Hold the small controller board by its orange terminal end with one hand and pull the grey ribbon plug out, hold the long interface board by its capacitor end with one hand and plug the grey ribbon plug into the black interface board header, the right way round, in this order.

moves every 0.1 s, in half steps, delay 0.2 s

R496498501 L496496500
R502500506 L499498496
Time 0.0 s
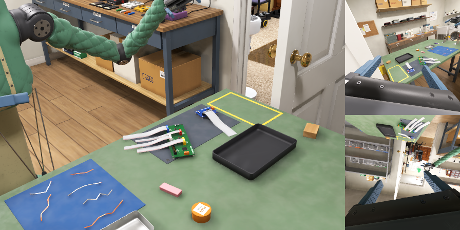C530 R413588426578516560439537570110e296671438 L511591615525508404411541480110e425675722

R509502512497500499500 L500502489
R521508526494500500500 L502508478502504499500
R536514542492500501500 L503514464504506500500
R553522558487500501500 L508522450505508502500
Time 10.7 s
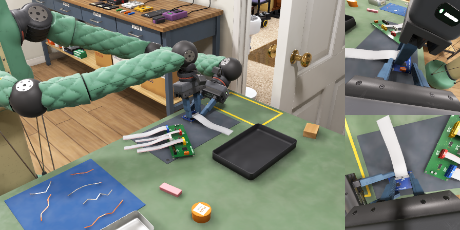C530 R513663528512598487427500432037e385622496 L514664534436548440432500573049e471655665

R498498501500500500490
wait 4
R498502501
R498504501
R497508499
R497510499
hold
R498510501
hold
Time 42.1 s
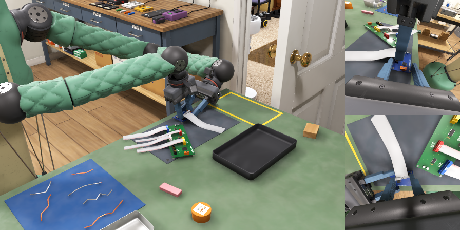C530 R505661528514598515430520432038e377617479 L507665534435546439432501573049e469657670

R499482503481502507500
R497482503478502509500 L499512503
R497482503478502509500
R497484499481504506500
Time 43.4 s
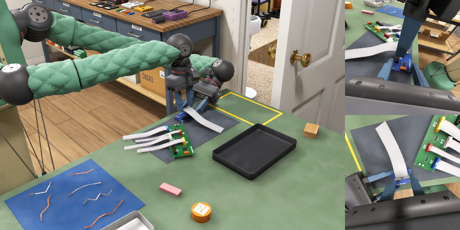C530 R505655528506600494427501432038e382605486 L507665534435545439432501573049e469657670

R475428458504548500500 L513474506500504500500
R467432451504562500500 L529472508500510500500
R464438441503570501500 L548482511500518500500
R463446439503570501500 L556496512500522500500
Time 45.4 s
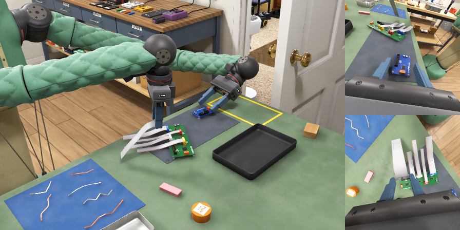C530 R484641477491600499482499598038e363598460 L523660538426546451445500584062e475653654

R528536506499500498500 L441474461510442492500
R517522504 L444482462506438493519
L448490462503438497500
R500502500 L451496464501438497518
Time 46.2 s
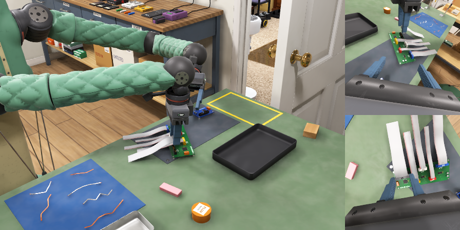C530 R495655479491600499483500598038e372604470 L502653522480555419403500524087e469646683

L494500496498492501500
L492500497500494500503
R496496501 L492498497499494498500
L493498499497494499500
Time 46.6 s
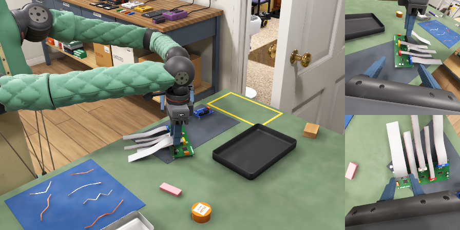C530 R495655479491600499483500598038e372604471 L498654520497554416400500504087e469644687

L493498499498494501500
R496496501 L493500499500494500500
L490498491499494498500
L476488471499500496500e493570455
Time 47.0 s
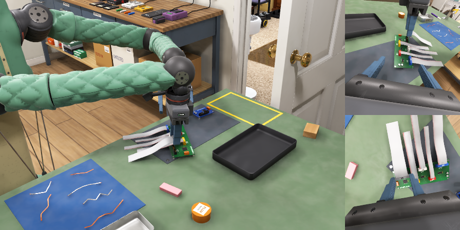C530 R495655479491600499483500598038e372604471 L497654519500553415400500499090e468644687

L468482463499502496500e473638422
L480492478497498499500e447678411
R497496499 L504506511498490501500e422686417
R496496501 L517516532500484504500e419652437
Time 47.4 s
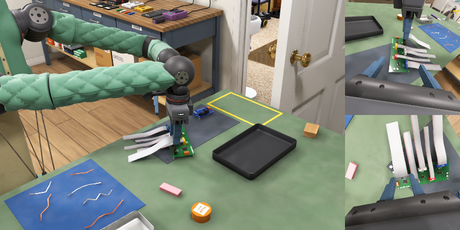C530 R495655479491600499483500598038e372604471 L492652514502552415400502499090e463666676

L510514524501486502500e446588461
L500504504500490500500e476538477
L494500496500492500500e491520482
R497498499 L494500496500494500500e490520485
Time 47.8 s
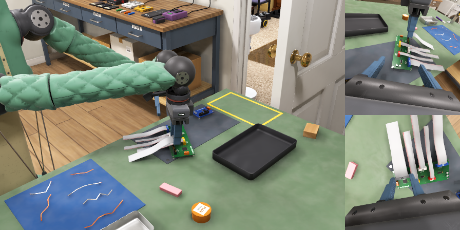C530 R495655479491600499482500598038e372604471 L495655518508552415400500491090e452686669

L492504497497494499500e475540469
L492510497497492499500e458562454
L492510497e466550462
L495502498500496500500
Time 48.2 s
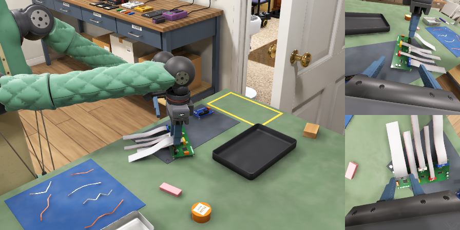C530 R495655479491600499483500598038e373604471 L494656517512551415401500486090e449691666

hold
hold
L498496501
hold
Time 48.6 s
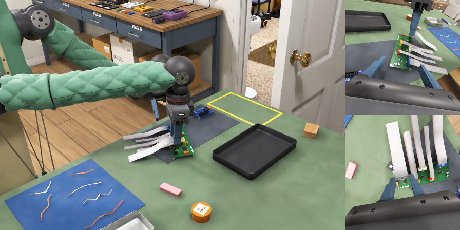C530 R495655479491600499482500598038e373604471 L493658517515550415402500483090e444697662

hold
R496500500 L499502496e493512483
R496504500 L499508492499500498493e483526468
R496510500499502503500 L499518486e470540456
R496512501 L499526486499500498490e460546449
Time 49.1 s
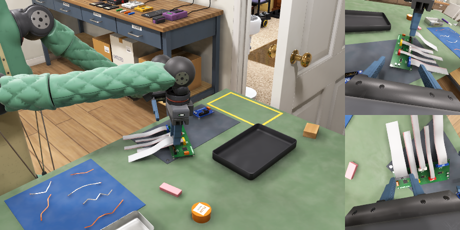C530 R495656479491600499483500598038e372605471 L494659516515550415402500483090e443700659

R496510501 L498524490e463542455
R496506500 L499514496e472528468
L497506499e486514480
Le496504489
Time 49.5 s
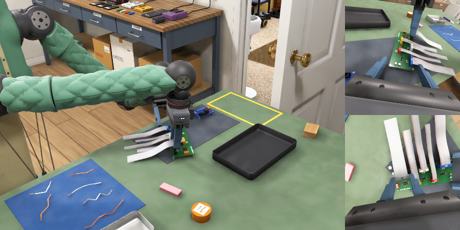C530 R495659479490599498483500599038e373606472 L494664514515550415401501483080e435708651

hold
L498496501
L498496501500500500460
L498496501500500500460
L498496501500500500460
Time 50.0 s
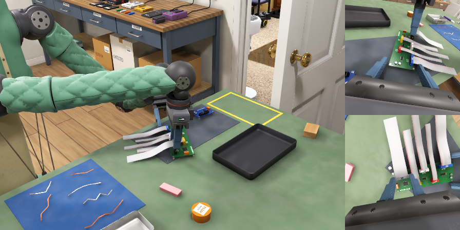C530 R495659479490599498483500599038e373606472 L494665514515550415402501483080e434708651

L496496500500500500460
L496496500500500500490
L497496499500500500490
L498496501500500500490
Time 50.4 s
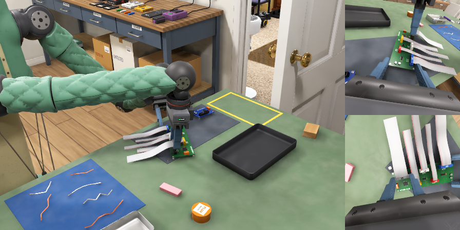C530 R495659479490599498483500599038e373606472 L494665514515550415402500483069e434708651

hold
Le497504488
L498498501e489512478
Le487514477
hold
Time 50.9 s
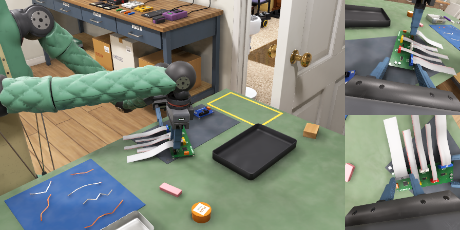C530 R495659479490599498483500599038e373606472 L494665514515550415401500483069e434709650

L497498499
hold
hold
R496498500
R496502500
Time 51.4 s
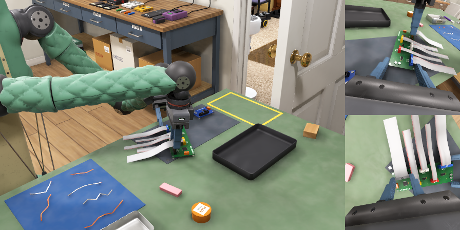C530 R495659479490599498483500599038e373606472 L494665514515550415402501483069e432710648

R496504501500502500500
R496506501
R496506501
R496508500498500501500
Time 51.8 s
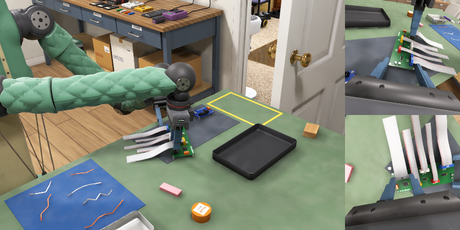C530 R495660479490599498484500599038e373607472 L494665514515550415402501483069e432710648

R496506500
R496506501
R496510501
R498512501
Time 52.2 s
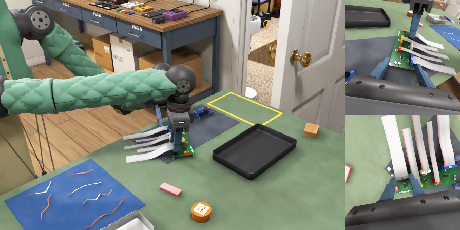C530 R495662479489599497484501599038e373608472 L494665514515550415402501483069e432710648

R496516501
R496520501
R496522501
R496518501
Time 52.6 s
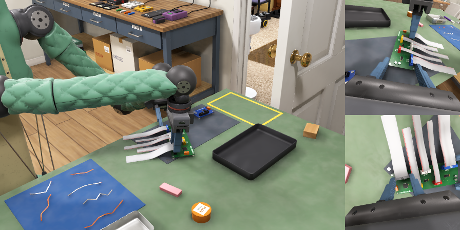C530 R495663479489599497484501599038e374608473 L494665514515550415402501483069e432710648

hold
hold
hold
hold
hold
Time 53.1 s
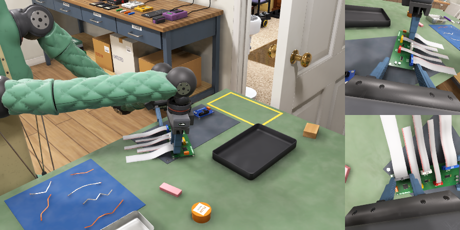C530 R495663479489599498484501599038e374608473 L494665514515550415402500483069e432710648

hold
R496510501
R496504501
R496500501
R496496501500500500510
R496496501500500500506
hold
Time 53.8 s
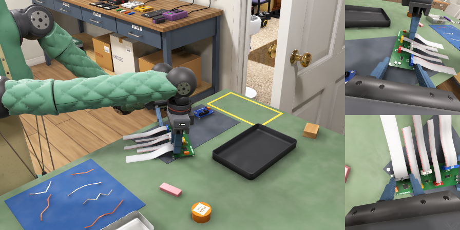C530 R495663479489599498484500599038e374608473 L494665514515550415402500483069e432710648

hold
R496494500501500497500
R496490500501500493500
R493484499504500488500
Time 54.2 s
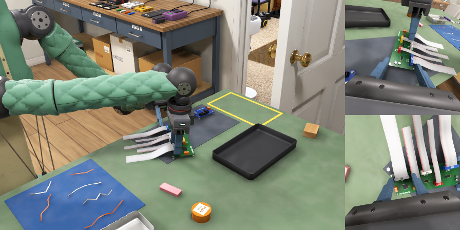C530 R495663479489599498484500599048e373608472 L494665514515550415402500483069e432710648

R493480499505498485500
R494482500503498486500
R494488500503500490500
hold
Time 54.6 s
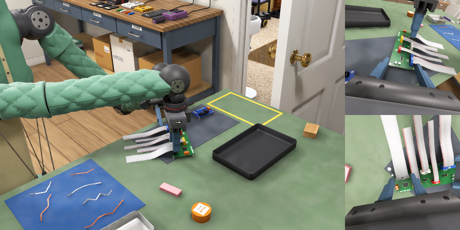C530 R494660479499600500483500599044e368608466 L494665514515550415402500483069e432710648

R498496501
hold
hold
R496496500500500500472
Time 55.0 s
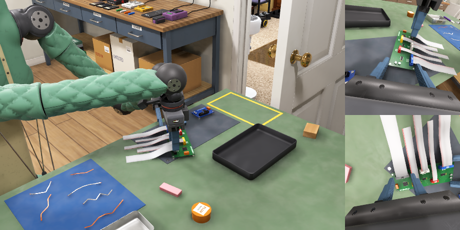C530 R494660479500600501484499599044e368608465 L494665514515550415402500483069e432710648

hold
hold
hold
hold
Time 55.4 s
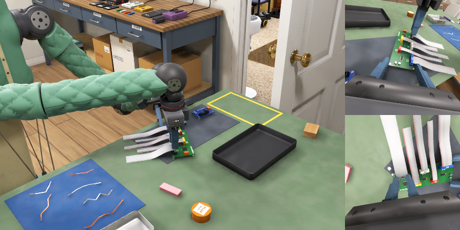C530 R494660479500600501484499599015e367608465 L494665514515550415402500483069e432710648

hold
R498498501
R498502501
R496506500
R496510500
R496512500
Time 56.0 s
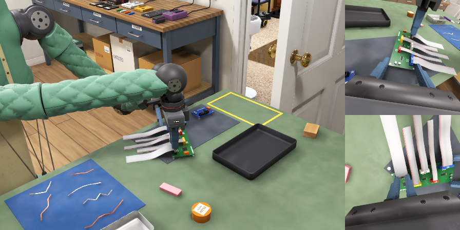C530 R494661479500600501484499599016e367609465 L494665514515550415402500483069e432710648

R496516501
R496522501
R498528501
R498530501
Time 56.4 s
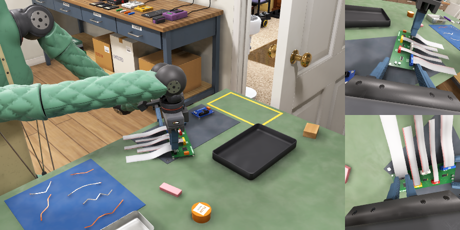C530 R494661479501600500484500599016e367609465 L494665514515550415402501483069e432710648

R496526501
R496526501500500500500
hold
hold
hold
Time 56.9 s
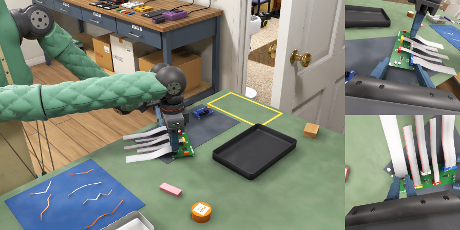C530 R494662479501600500483500599016e368610465 L494665514515550415402500483069e432710648

R496516501 Le494506485
R496504501 L497496499500500500517e490512476
R496480501 Le492508480
R496452501500500500524
R496418501
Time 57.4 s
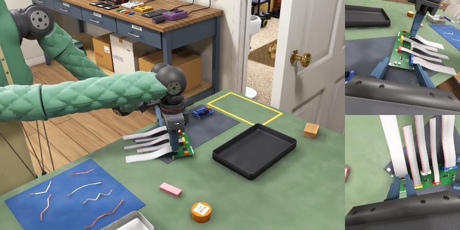C530 R494662479500600500483500599016e368609465 L494665514515550415402500483084e431712646

R494404500499500498539 L494490502
R494410500 L494482502e492508469
R496428501502500499522 L497470503e488512449
R498454501 L496448510e505498457
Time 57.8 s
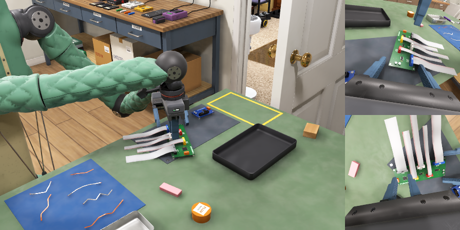C530 R494646479501600500483500599049e367600465 L494664514515550415402500483086e430713643

R499470498 L496426521e522484474
R496484501 L493416535e514488460
L490424540e509494458
R496496500 L489444532e510492477
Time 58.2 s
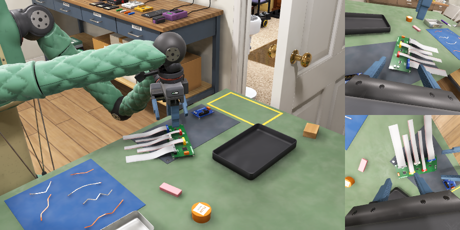C530 R495637479501600501483499599060e368596465 L494652517515550415402500482086e431712636

L494466522
L496482512
L497492503
hold
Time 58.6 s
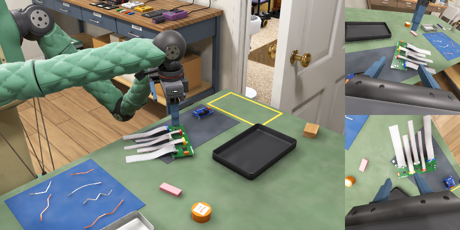C530 R494637479501600501483499599060e368596465 L492642524515550415402500482086e433710634

hold
hold
hold
R496496501
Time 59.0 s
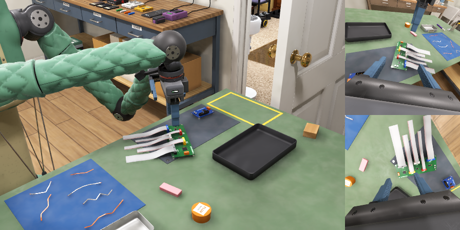C530 R494637479501600501483499599060e368596465 L492642524515550415402500483086e433710634

hold
R496496501
hold
hold
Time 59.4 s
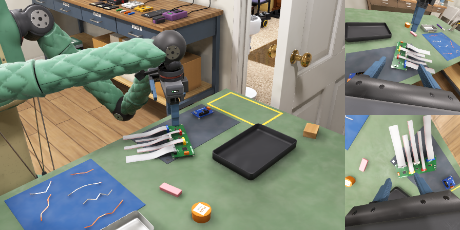C530 R494637479501600501483499599060e368596465 L492642524515550415402500483086e433710634

done
